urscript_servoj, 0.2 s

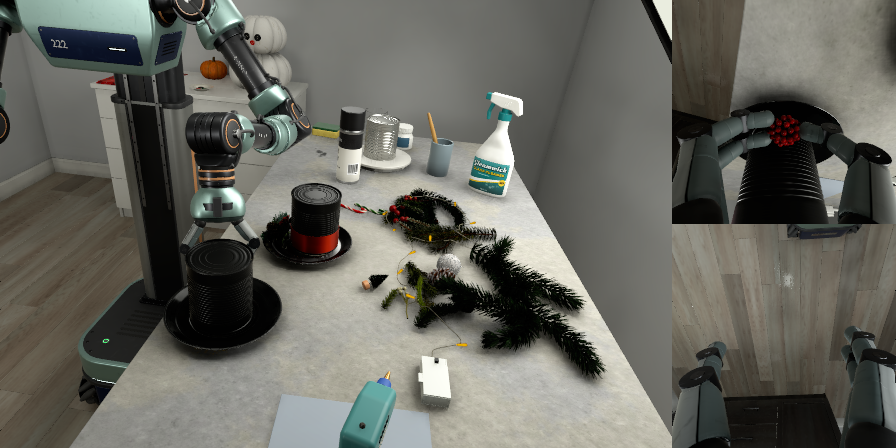R joints 25 0 82 0 -107 -90, 544 -238 -7, 0 0 -100, 0 100 0, 126, tips 0 -75 146, 12 74 147, -12 74 147. L joints 2 39 109 32 -92 -59, 485 416 41, 28 10 -95, -34 94 0, 25, tips 0 23 130, 12 -18 130, -12 -20 131. Torso joints 692. Camera 1108 673 505, -87 -9 -48, -13 99 7
servoj([0.4344, 0.0000, 1.4385, -0.0014, -1.8722, -1.5705]) # right
rq_move(0) # right
set_thumb([0.000, -0.075, 0.146]) # right
set_index([0.012, 0.074, 0.147]) # right
set_middle([-0.012, 0.074, 0.147]) # right
servoj([0.0425, 0.6807, 1.9043, 0.5553, -1.6049, -1.0283]) # left
rq_move(205) # left
set_thumb([0.000, 0.023, 0.130]) # left
set_index([0.012, -0.018, 0.130]) # left
set_middle([-0.012, -0.020, 0.131]) # left
set_torso([0.692])

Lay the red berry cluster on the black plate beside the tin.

servoj([0.4342, 0.0004, 1.4388, -0.0005, -1.8725, -1.5704]) # right
servoj([0.0442, 0.6416, 1.8677, 0.5136, -1.5712, -1.0578]) # left
rq_move(235) # left
set_thumb([0.000, 0.017, 0.128]) # left
set_index([0.012, -0.014, 0.129]) # left
set_middle([-0.012, -0.014, 0.128]) # left
